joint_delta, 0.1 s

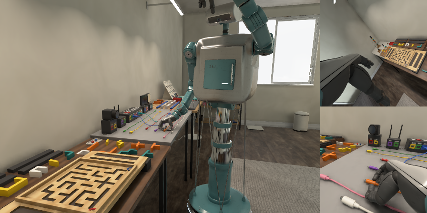R joints -37 9 -1 95 -64 -26 145, 241 -333 -3, 59 22 -78, 35 -94 0, 6, tips 18 30 106, 19 60 108, 6 43 74. L joints 107 2 -36 55 37 -113 30, 558 99 687, 0 0 -100, -100 0 0, 96, tips 15 12 123, 21 -106 124, 4 -106 125. Torso joints 469. Base. Camera 1432 473 436, -80 -57 -18, -58 82 0

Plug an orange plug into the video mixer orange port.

R502497502496492501505494t499503500i500495500m500500500 L501499500498500501500500 B500500500
